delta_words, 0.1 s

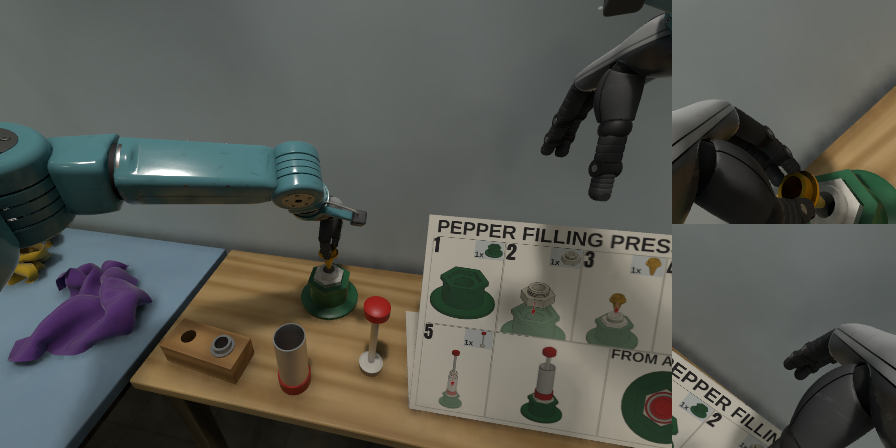R 258 125 304, 0 100 0, 22 0 97, 96, tips 15 -12 123, 21 106 124, 4 106 125. L -13 355 452, 0 100 2, -23 2 -97, 23, tips 16 -27 124, 22 -64 126, 4 -66 124. Base. Camera 497, 0 56 83, 100 0 0

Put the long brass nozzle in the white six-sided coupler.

R right 0 L down 13 tipaway 1 close 15t502489498i499509498m500501499
